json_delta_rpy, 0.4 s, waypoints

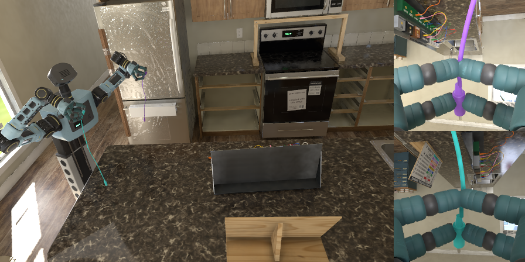R 460 -233 485, 79 21 -58, -26 97 0, 0, tips 19 -4 108, 19 6 108, -19 9 107, -19 -10 107. L 461 306 482, 81 13 -57, -17 99 -1, 0, tips 19 4 107, 19 -6 107, -19 -10 106, -19 10 106. Base. Camera 1563 -1061 1146, -41 73 -54, 89 44 -8

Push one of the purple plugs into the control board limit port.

{"right": {"position": {"x": 0.3, "y": 0.6, "z": 0.1}, "thumb": {"thumb_x": 0.0, "thumb_y": 12.0, "thumb_z": -10.8}, "index": {"index_x": 0.0, "index_y": -19.4, "index_z": -19.5}, "middle": {"middle_x": 0.0, "middle_y": -17.5, "middle_z": -16.3}, "ring": {"ring_x": 0.0, "ring_y": 17.8, "ring_z": -15.7}}, "left": {"position": {"x": 0.3, "y": 0.6, "z": -0.2}, "thumb": {"thumb_x": 0.0, "thumb_y": -12.0, "thumb_z": -10.9}, "index": {"index_x": 0.0, "index_y": 16.8, "index_z": -16.2}, "middle": {"middle_x": 0.0, "middle_y": 16.2, "middle_z": -14.2}, "ring": {"ring_x": 0.0, "ring_y": -16.7, "ring_z": -14.7}}, "base": {"forward": -41.6, "left": 103.1, "turn_left": -4.5}}
